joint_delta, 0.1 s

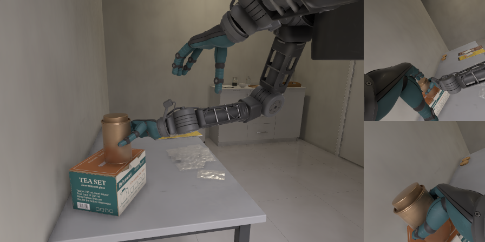R joints -3 24 -19 100 -44 -38 149, 599 -273 193, 85 39 -35, 42 -91 1, 77, tips 16 -1 125, 21 91 126, 4 92 125, -13 92 121. L joints 76 27 -87 130 32 -61 60, 376 -117 387, 19 -26 -95, -58 75 -32, 96, tips 15 12 123, 21 -106 124, 4 -106 125, -13 -107 122. Torso joints 463. Base. Camera 518 467 431, -16 -96 -24, -99 17 0

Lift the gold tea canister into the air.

R500502500505506497496485t502556491i500468496m500482497r501490500 B500500500
